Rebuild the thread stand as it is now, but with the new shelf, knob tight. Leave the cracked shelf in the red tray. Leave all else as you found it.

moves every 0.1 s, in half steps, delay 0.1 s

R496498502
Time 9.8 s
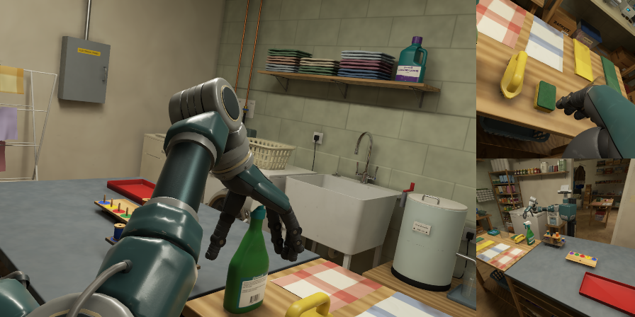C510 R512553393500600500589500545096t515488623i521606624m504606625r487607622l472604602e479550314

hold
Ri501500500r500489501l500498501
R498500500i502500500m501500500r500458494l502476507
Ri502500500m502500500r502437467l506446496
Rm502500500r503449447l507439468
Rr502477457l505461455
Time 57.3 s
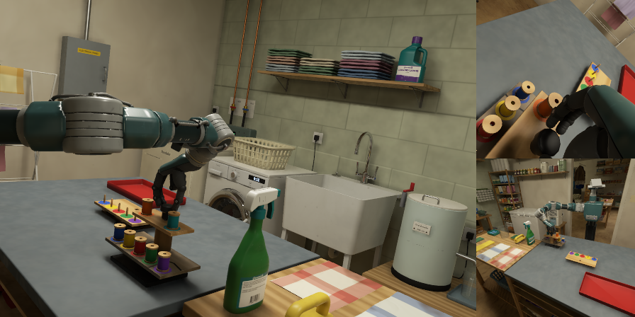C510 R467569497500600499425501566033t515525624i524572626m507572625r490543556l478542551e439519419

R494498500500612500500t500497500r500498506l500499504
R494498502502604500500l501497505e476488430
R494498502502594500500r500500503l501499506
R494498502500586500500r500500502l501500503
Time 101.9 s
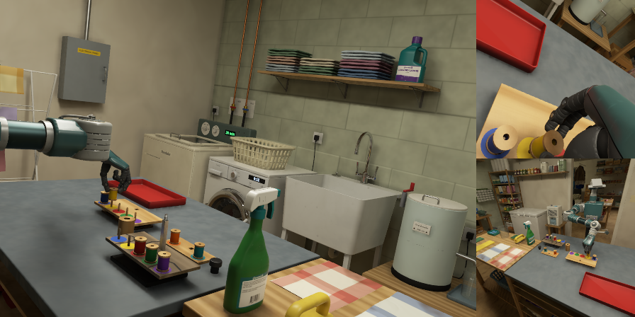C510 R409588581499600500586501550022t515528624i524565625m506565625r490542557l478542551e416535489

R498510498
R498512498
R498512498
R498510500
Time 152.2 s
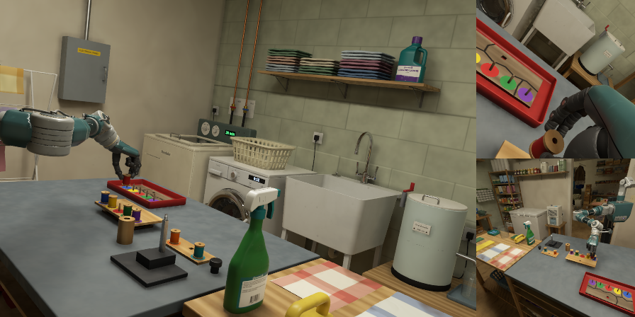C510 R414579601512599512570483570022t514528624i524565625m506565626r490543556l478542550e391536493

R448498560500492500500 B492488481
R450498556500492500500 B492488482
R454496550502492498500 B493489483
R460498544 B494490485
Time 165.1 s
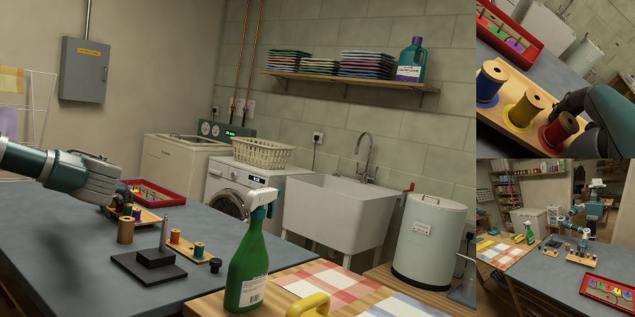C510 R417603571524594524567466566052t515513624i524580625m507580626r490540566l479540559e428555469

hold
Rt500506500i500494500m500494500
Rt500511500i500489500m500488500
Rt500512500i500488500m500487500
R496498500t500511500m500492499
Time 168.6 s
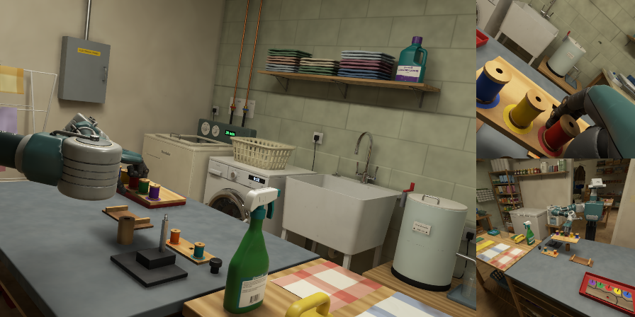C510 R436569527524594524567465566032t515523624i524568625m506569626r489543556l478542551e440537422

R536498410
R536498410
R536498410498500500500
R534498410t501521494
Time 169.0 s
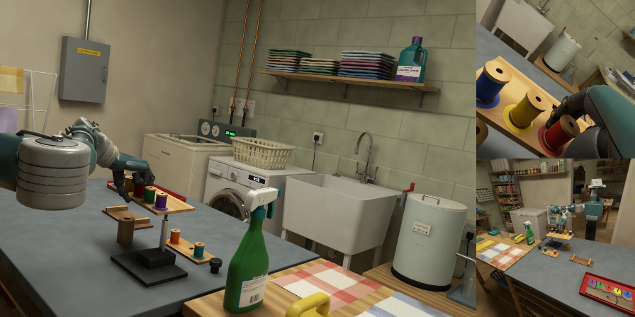C510 R445570507524594524567466566032t515523624i524568625m506569626r489543556l478542551e435535399

R532496416
R530498422500500500500
R524498440
R516498458
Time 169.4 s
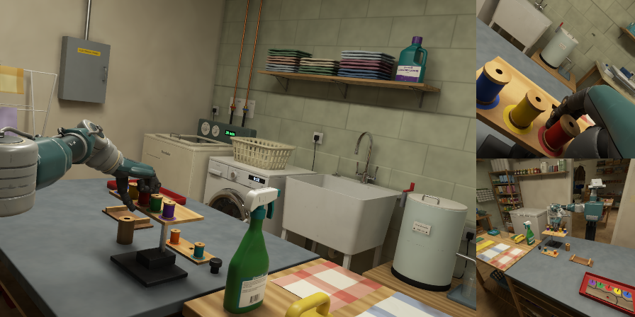C510 R451570491524594524567466566032t514523624i524568625m506569626r489543556l478542551e424534380

R506496480
hold
R498498500
hold
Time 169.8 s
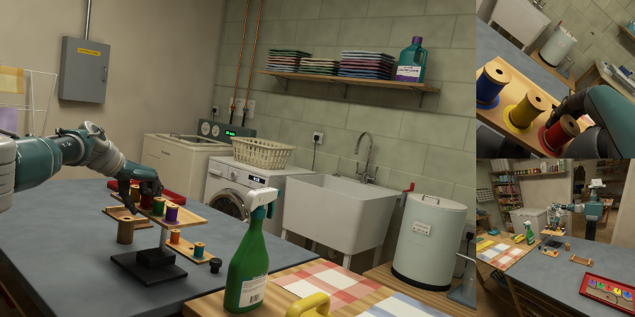C510 R454570486524594524567466566032t514523624i524568625m506569626r489543556l478542551e420533374

hold
R494508494498502498500
R492520490496504496500
R494526490
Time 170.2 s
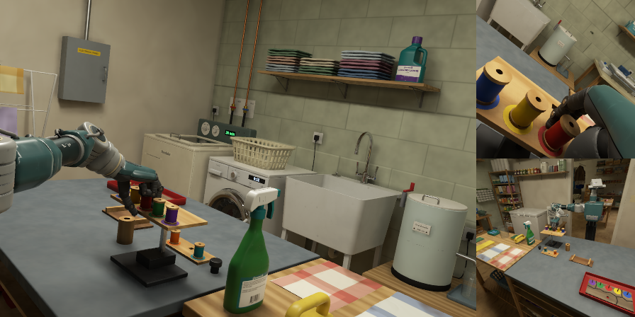C510 R454570485524594523567466566031t514523624i524568625m506570626r489543556l478542551e420533374

R496524496
R496520500
R496516500
R498512500
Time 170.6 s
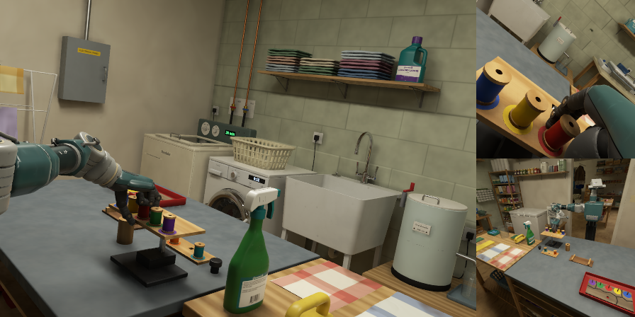C510 R454576484526594521568467566032t514523624i524568625m506569626r489543556l478542551e420533374

R498510500
hold
hold
hold
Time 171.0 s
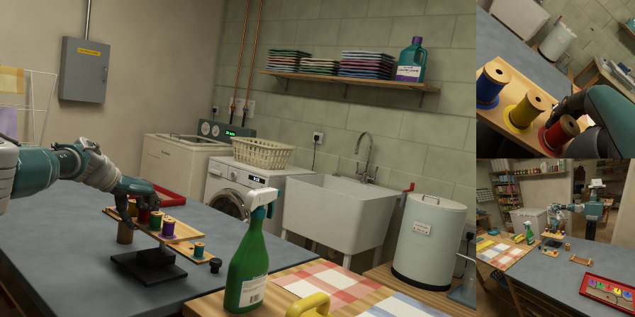C510 R454578484526594521568467566032t514523624i524568625m506569626r489543556l478542551e420533374

hold
hold
R496496500
hold
R496496500
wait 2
R496512500
R496530500
R496546500
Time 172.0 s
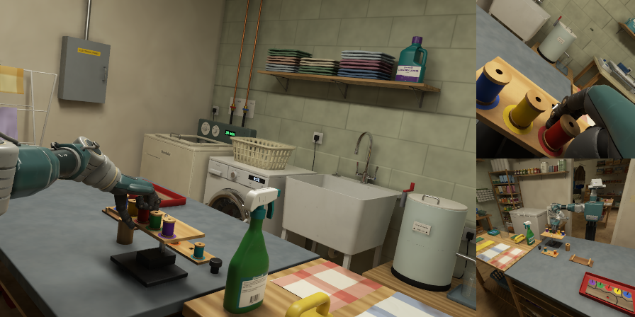C510 R454579484526594521568467566032t514523624i524568625m506570626r489543556l478542551e420533374

R496550500
R496550500
R496548500
R496542500
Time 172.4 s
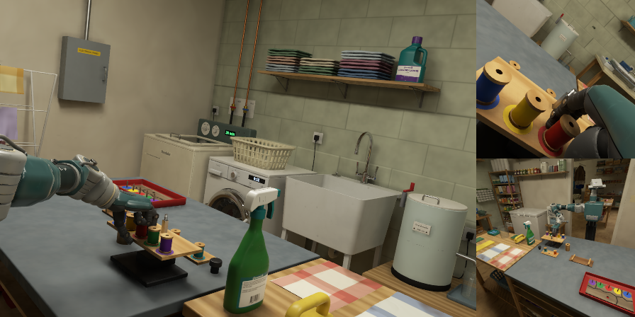C510 R453589484526594521568467566032t514523624i524568625m506569626r489543556l478542551e421535376

R498534500
R498524500
R496516500
R496508500
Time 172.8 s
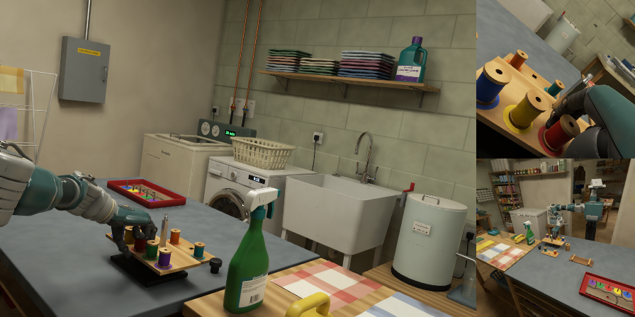C510 R454596484526594521568467566031t514523624i524568625m506569626r489543556l478542551e422536377

hold
hold
hold
Rt501510498i499494499m500495499
Rt499500500i500499500m500499500
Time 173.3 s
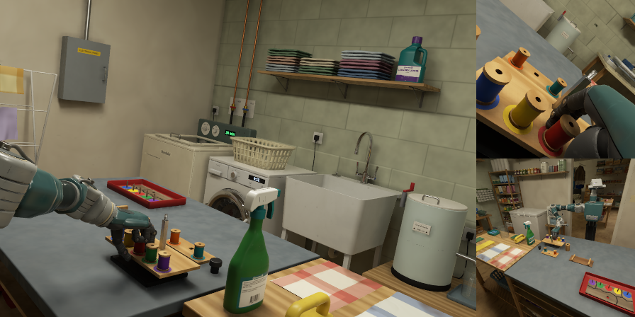C510 R453598484526594521568467566032t514523624i524568625m506569626r489543556l478542551e422536378

Rt500499500i500501500m500501500
Rt500499500i500502500m500502500
Rt500499500i500503500m500503500
Rt500498500i500503500m500503500
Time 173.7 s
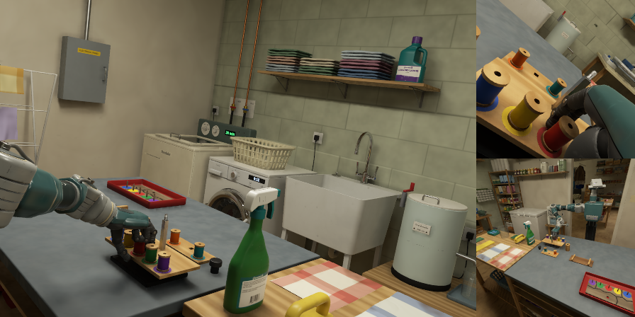C510 R453598484526594521568467566036t514520624i524570626m506571626r489543556l478542551e422536377

Rt501493500i500508500m500508500r500498504l500499503
Rt501489500i500512500m500512499r500499503
Rt501491500r500498507l501498506
Rr500500504l501499504
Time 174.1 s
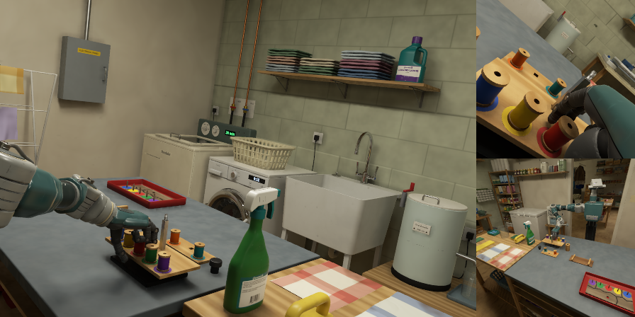C510 R453598484526594522568466566054t515512625i524581626m506582626r490542559l478541553e422536377

Rt500499500m500501500r500500504l500500503
Rr500500502l500500502
R496488500r500500502l501499502
R496468500l501499502
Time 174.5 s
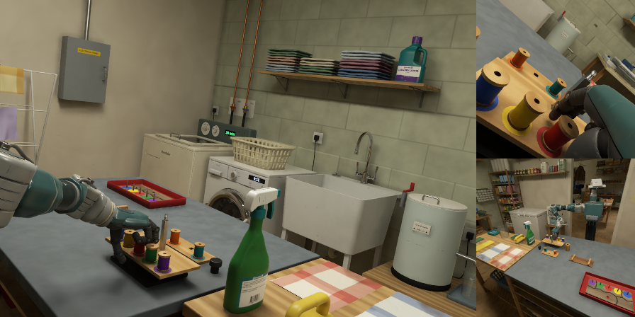C510 R453598484526594521568467566060t515509624i524584626m506584625r490541564l478540558e422536377

R496444508498500502500r500500501
R490428520496500504500r500499501
R480430544494500506500e528494532
R470444572490500510500r500499501e550498568
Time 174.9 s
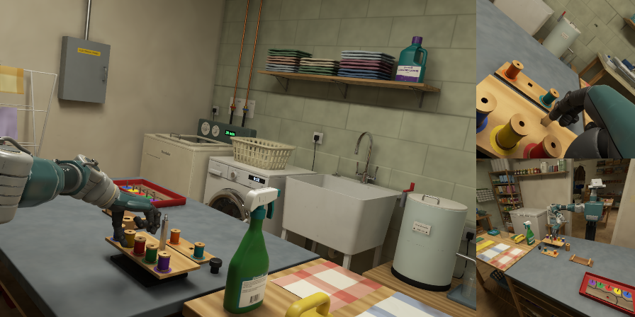C510 R452586487524595520568469566060t515509624i524584626m506584625r490541565l479539559e422535377

R464462592488498514500e563498600
R461478602486498516500e563502616
R459488604486500516500
R457498604486500516500
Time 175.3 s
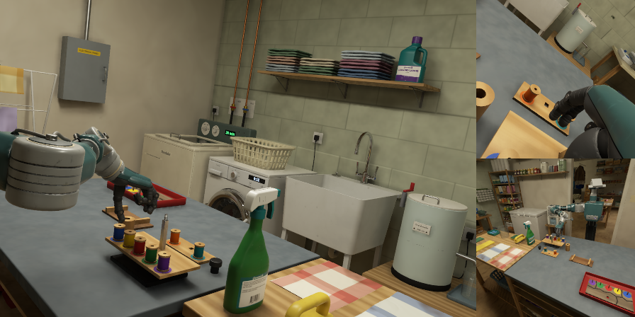C510 R445580505514598512570482569060t515509624i524584626m506584625r490540566l479539559e434535396

R459506602486498516500
R461518598486498516500
R466526582490500512500
R476534554494500508500
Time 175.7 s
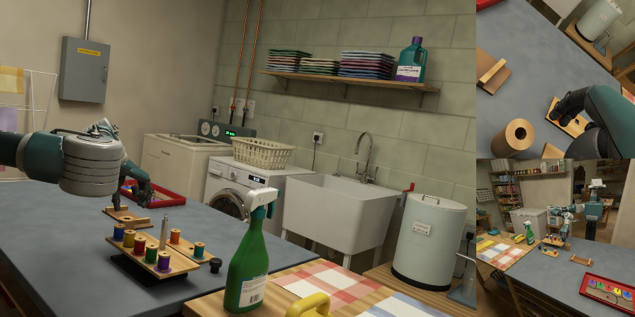C510 R437582525502600502571497570060t515509624i524584626m506584625r490540566l479539559e441536422

R488530524
R496516506
R496504500500500500500
hold
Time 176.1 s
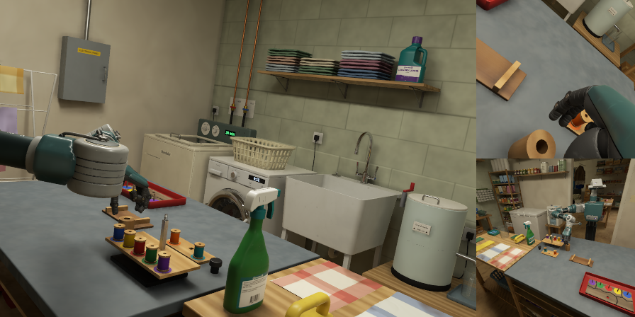C510 R435587530500600500571500570060t515509624i524584626m506584625r490540566l479539559e441538431

hold
R500518502
R500536502
R500544500e498514500
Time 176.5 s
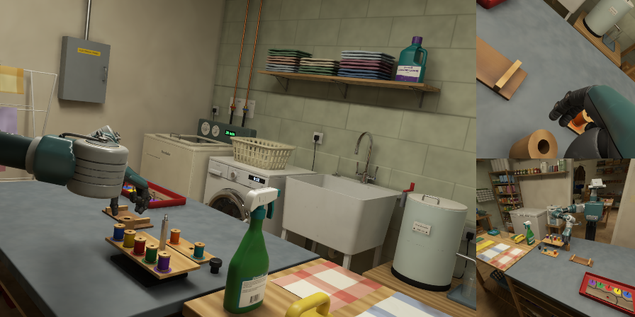C510 R435589530500600500571500571060t515509624i524584626m506584625r490540566l479539559e441539432

R498532500
R496518500
hold
hold
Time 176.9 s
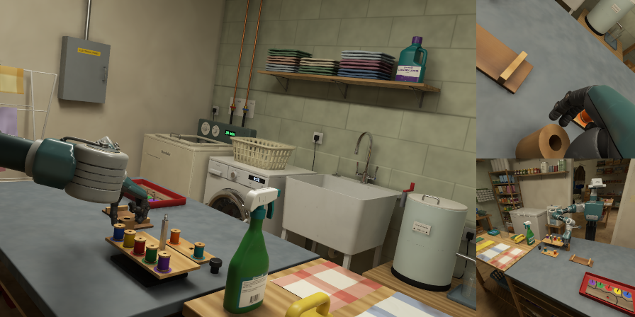C510 R435595530500600500571500570060t515509624i524584626m506584625r490540566l479539559e441541432

R498498500
hold
Rt500505500i500495500m500494500
Rt500511500i500489500m500489500
Rt500512500i500488500m500488500
Rt500501500i500499500m500499500
Rt501505499i499497499m500497499r500500499l500500499
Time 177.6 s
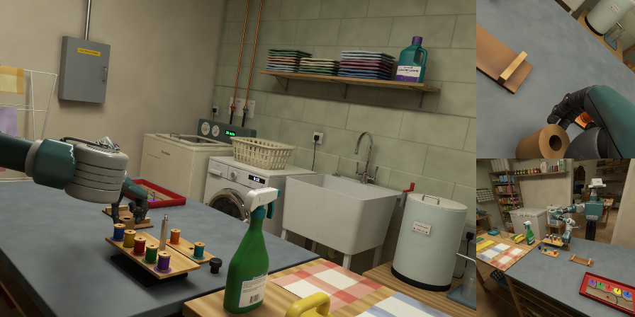C510 R435595530500600500571500570042t515518625i524574626m506575625r490540566l479539559e441541432

Rt501511498i499495499m500494498r500500497l501501498
Rt501518496i499490498m500490497l501500497
Rt501516497r500500497l501501497
R498494500t501517497i499492499m499491498r500500497
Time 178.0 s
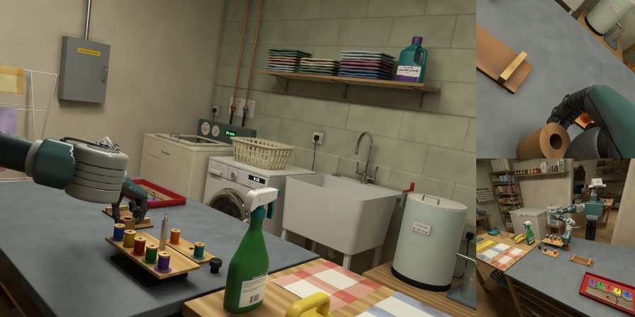C510 R435595530500600500571500570037t515521624i524572625m507573625r490540563l479539557e441541432

R496486500t501511498i499495499m499494499r500500497l500500498
R498464500m500494499r500500497l500500498
R498434498l500500498
R502408494r500501497l500501498
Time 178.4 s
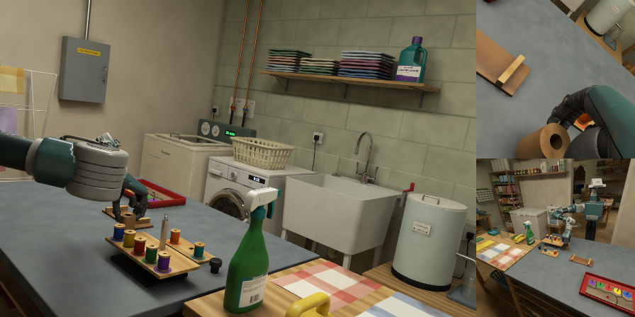C510 R435593530500600500571500570037t515521624i523572625m506573625r490540560l479540555e441540432

R508396488t501513498i500494499m500493498l500501498e502454488
R516394480t501515497i500493499m500492498r500501498
R526398470t501516497i499492499m500491498r500501498l500501498
R540412456
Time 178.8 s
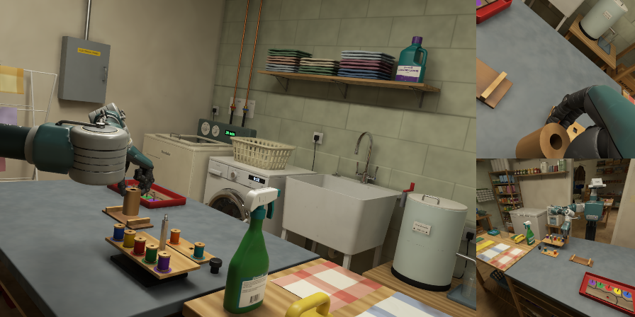C510 R438571527500600500571500571037t515521624i524572625m507573625r490541557l478541552e441532429

R554430442t501517496i499491498m499490497r500501499l500501499
R564454432r500502499
R568476426e486494420
R570492422
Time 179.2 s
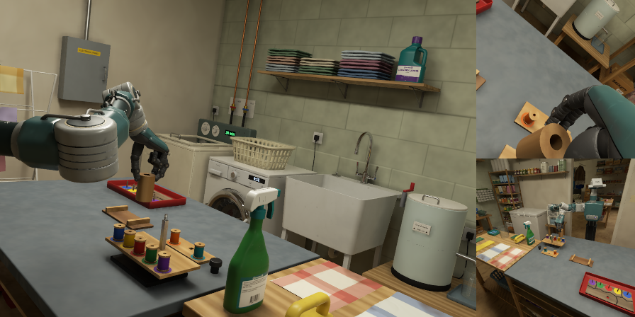C510 R450558515500600500571500571036t515521624i524571625m506572625r490543556l478542551e440528418

R572496422
R564498432
R550500448
R528498468
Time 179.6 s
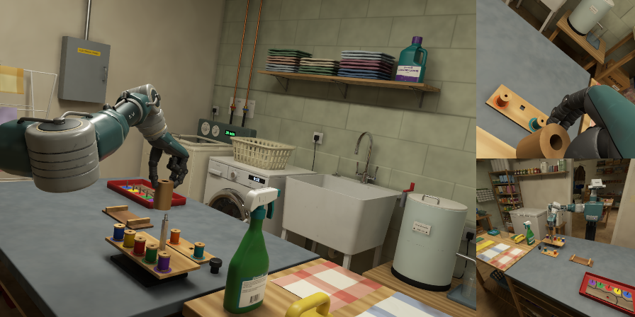C510 R464558500500600500571500571036t515520624i524571625m506572625r490543555l478542551e436529403

R510498486
hold
hold
hold
hold
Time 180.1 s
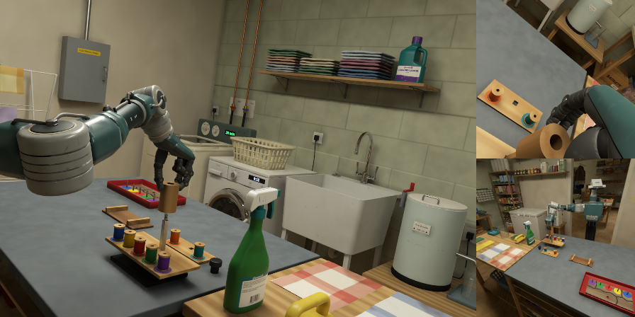C510 R467558497500600500571500571036t515520624i524571625m506572625r490543555l478542551e435529400

hold
R496500500
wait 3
R496500500
R496504502
R496508502
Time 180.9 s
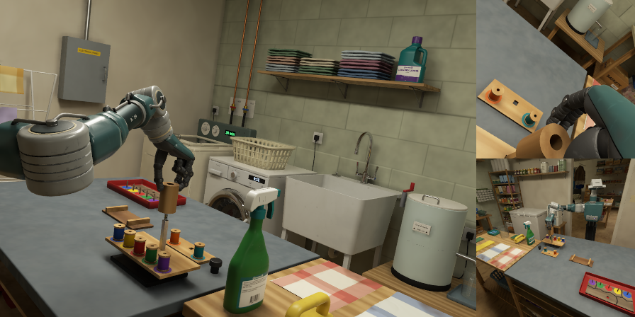C510 R467558497500600500571500571036t515520624i524571625m506572625r490543555l478542551e435529400

R498510502
R498508500
R498508500
R496508500
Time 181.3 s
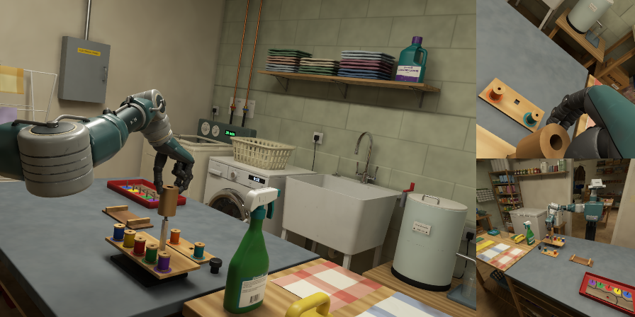C510 R467560498500600500571500571036t515520624i524571625m506572625r490543555l478542551e435530400

R496510500
R496510500
R496510500
R496510500
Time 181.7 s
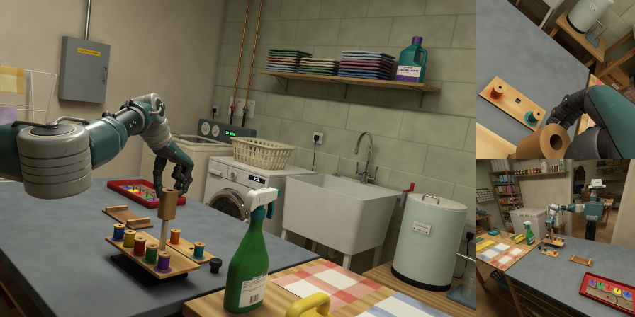C510 R467562498500600500571500571036t515520624i524571625m506572625r490543555l478542551e435530399

R498510500
R498510500
R498508500
R496506500
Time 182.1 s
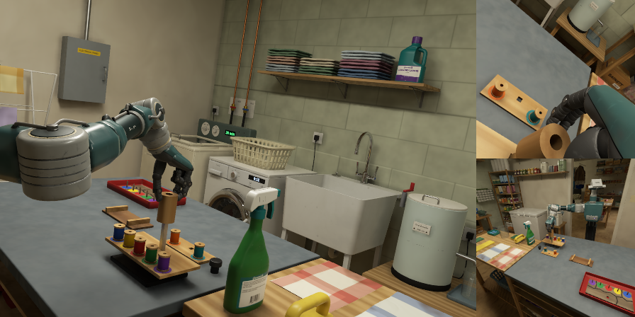C510 R467565498500600500571500571036t515520624i524571625m506572625r490543555l478542551e435531399

hold
hold
hold
R496518500
R498538500
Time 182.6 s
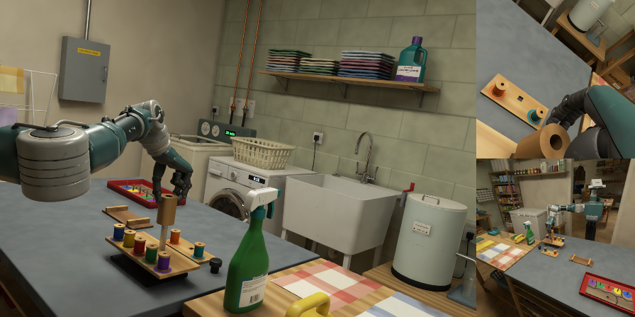C510 R467566498500600500571500571036t515520624i524571625m506572625r490543555l478542551e435531399

R498556498
R498556498
R496552500
R496542502t502515497i499493499m501492498
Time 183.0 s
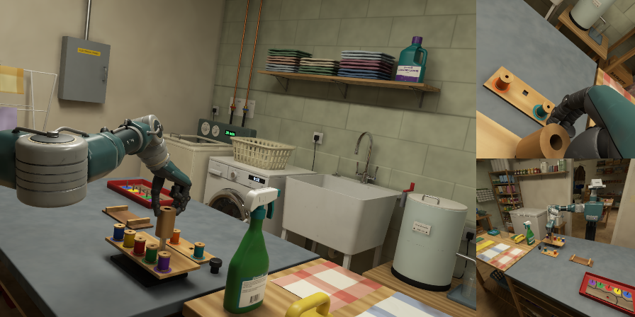C510 R467574498500600500571500571036t515520624i524571625m506572625r490543555l478542551e435534398

R496530502t502512498i499494499m501493498
R496520500
Rt501513498
hold
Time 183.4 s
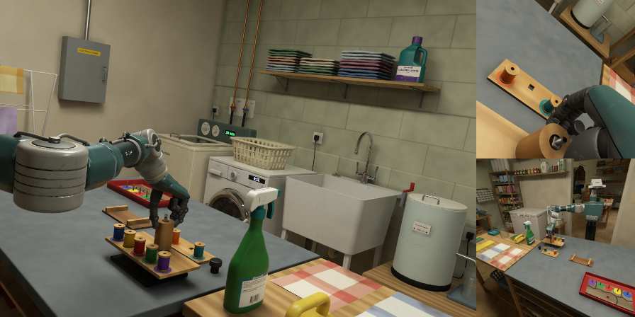C510 R467583498500600500571500571037t516520624i524571625m507572625r490543555l478542551e434536398

R498498500
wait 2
Rt500507499i499497499m500497499
Rt500501500i500500501m500499500
Rt500499500i500501500m500501500
Rt500498500i500502500m500502500
Rt500498500m500502500
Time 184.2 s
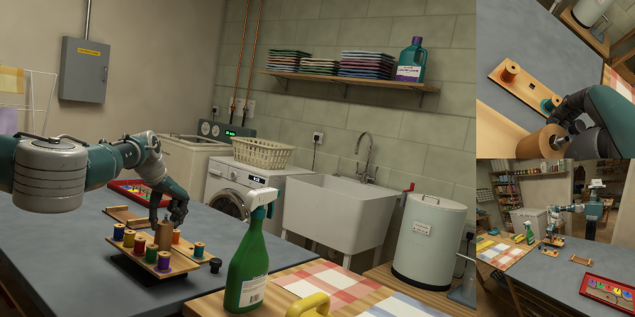C510 R467583498500600500571500571041t515518625i524573626m507574625r490543555l478542551e434536398

Rt500498500i500503500m500503500
Rt500493500i500509500m500508500r500498504l501499503
Rt500488500i500514500m500513500r500499503l500499503
Rt500484500i500517500m499516500r500498507l501498506
Rt500487500i500513500m499513500r500499504l500499504
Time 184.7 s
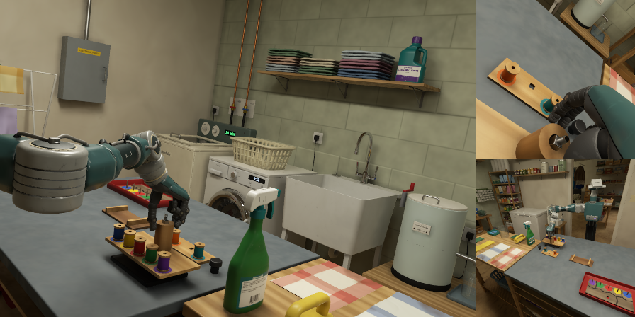C510 R467583498500600500571500571056t515511625i524582626m507582625r490542558l478541553e434536398

Rl500500503
Rr500500502l500500502
R496490500
R496476500r500500502
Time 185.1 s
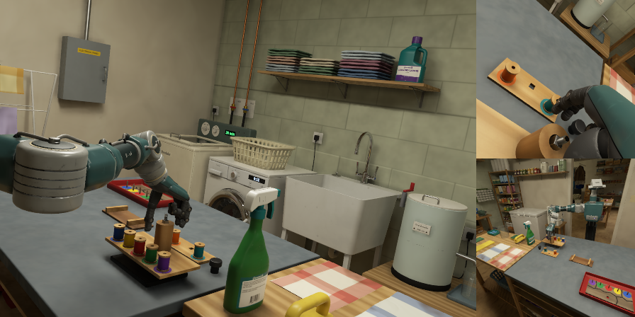C510 R467583498500600500571500571081t515498625i524595626m506595625r490541562l478540557e434536398

R498462500r500500502l500500501
R498454500
R500456508
R506464520l501499501e510486520
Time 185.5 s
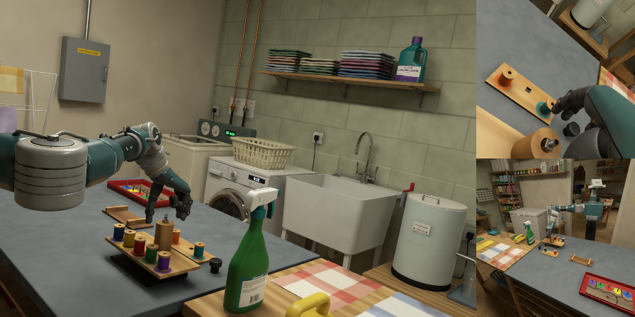C510 R467577498500600500571500571082t515498625i524595626m506595625r490541565l478540559e435535398

R518476542500500498500e518490544
R530486566r500499501e524494568
R538500584498502498500e526502586
R542508590e522502594
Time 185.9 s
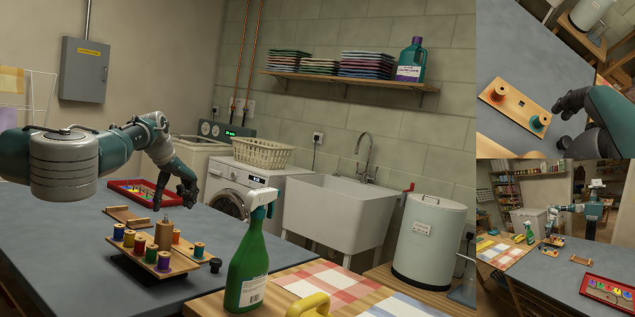C510 R470572505500600500571500571082t515498625i524595626m506595625r490540566l479539560e438533406

R538526584500502496500e514508586
R532546572e508514572
R524570554
R516584536500500498500
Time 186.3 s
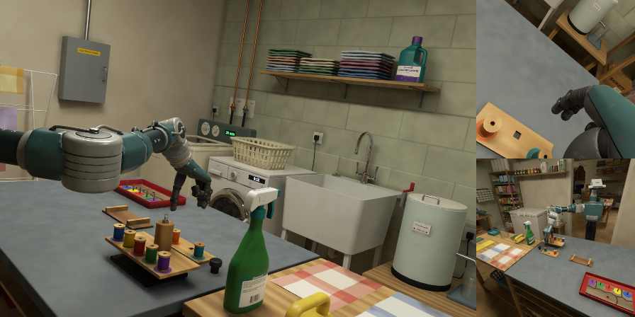C510 R479577522501600499572500570082t515498625i524595626m506595625r490540566l479539560e441534424

R508584520
R502566508
R498540502
R496518498
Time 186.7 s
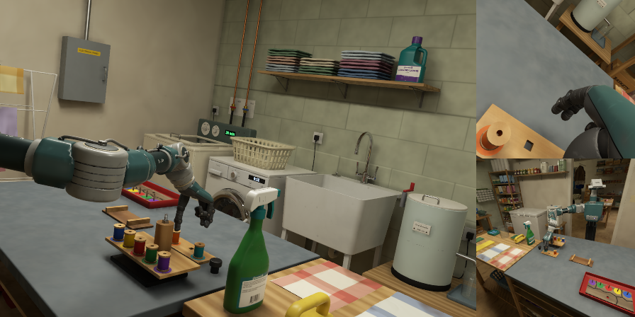C510 R481591528502600499572500570082t515498625i524595626m506595625r490540566l479539560e441540430

hold
hold
R498498500
R498500500
R498518502
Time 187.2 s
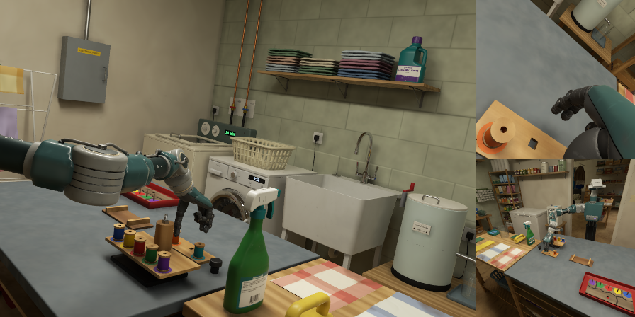C510 R482595527502600499572499570082t515498625i524595626m506595625r490540566l479539560e441541430

R498536502
R498554502
R498558502
R496550502e498514510
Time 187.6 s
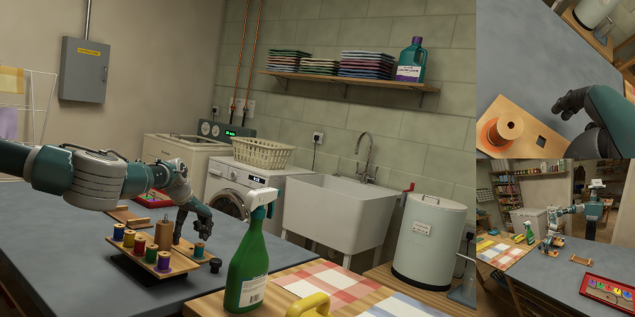C510 R482603528502600499572500570082t515498625i524595626m506595625r490540566l479539560e440544431

R498534500e498510506
R496516500
R496508498
hold
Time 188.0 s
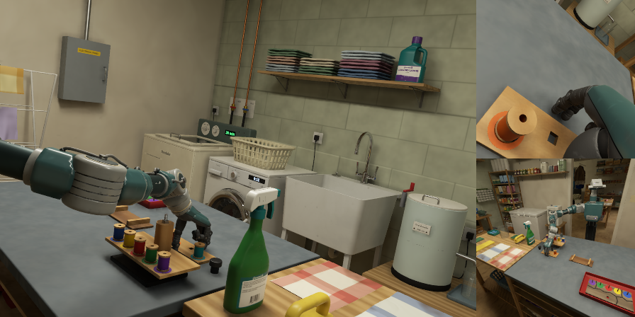C510 R482609528502600499572499570082t515498625i524595626m506595625r490540566l479539560e440547432

hold
Rt500504500i500496500m500495500
Rt500510500i500490500m500489500
Rt500511500i500489500
Rt500503500i500501500m500499500
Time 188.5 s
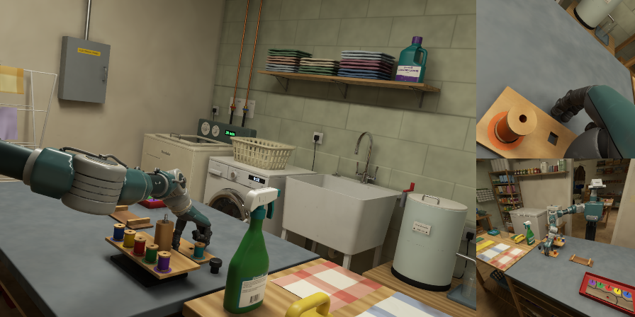C510 R482609528502600499572499570074t515500624i524589626m506589625r490540566l479539560e440547432

Rt501510501i499497500m500498500r500501499l500500499
Rt501516500i499494500m500495499r500500497l500500497
Rt501521500i499491500m500491499l501500497
Rr500500497
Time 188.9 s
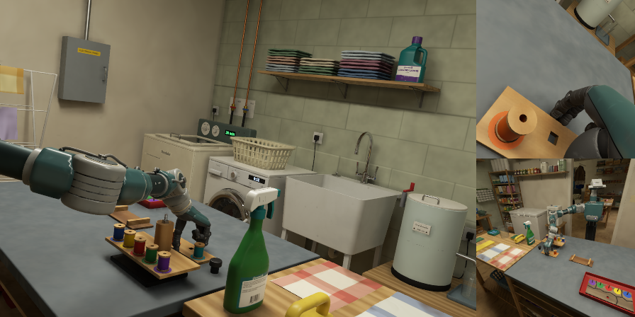C510 R482609528502600499572499570067t514504625i523586626m506586625r491540564l479539558e440547432

R498502498t501519499i500492500m500492499r500500497l501501497
R498492498
R496482498r500500497l500500498
R496474498m500491499r499500497l500500498
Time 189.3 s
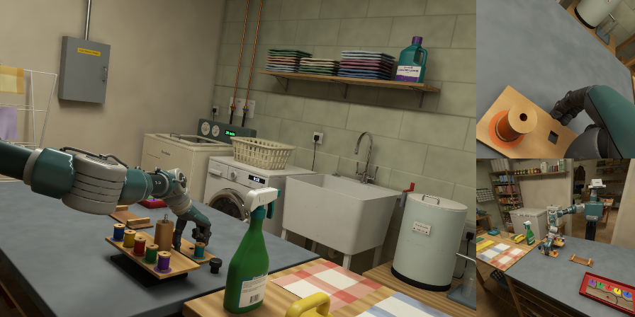C510 R482608528502600499572500570065t515506625i524586626m506586625r491540561l479540555e440546432

R496476498
R496486500i499491500r500501497l500501498
hold
hold
